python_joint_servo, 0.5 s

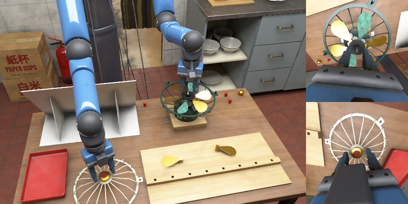R joints 22 35 51 2 -78 -17, 623 -428 81, 13 -1 -99, -10 -99 0, 56. L joints -21 24 86 0 -110 150, 541 37 173, 0 1 -100, -78 -63 0, 37. Torso joints 835. Base. Camera 1171 -618 901, -60 45 -67, 60 80 -1
right.servo_j([0.387, 0.613, 0.882, 0.038, -1.365, -0.291])
right.gripper.move(0.056)
left.servo_j([-0.373, 0.425, 1.494, -0.009, -1.922, 2.623])
left.gripper.move(0.037)
torso.move(0.835)
base.move(0.000, 0.000, 0.000)

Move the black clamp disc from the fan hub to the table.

left.servo_j([-0.369, 0.420, 1.493, -0.001, -1.913, 2.615])
